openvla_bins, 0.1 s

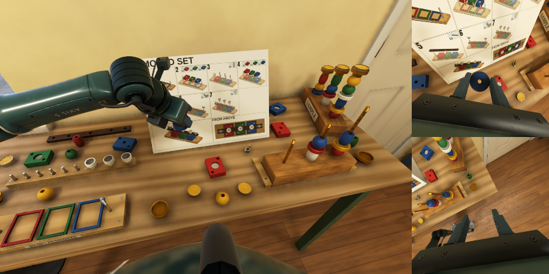R 542 -55 343, 2 52 86, 100 4 -4, 51. L -69 -45 516, 26 23 94, 89 31 -32, 42. Base. Camera 501, 0 -72 -70

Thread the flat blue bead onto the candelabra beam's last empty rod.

128 128 128 128 128 128 119 128 128 128 128 128 128 85 127 116 123
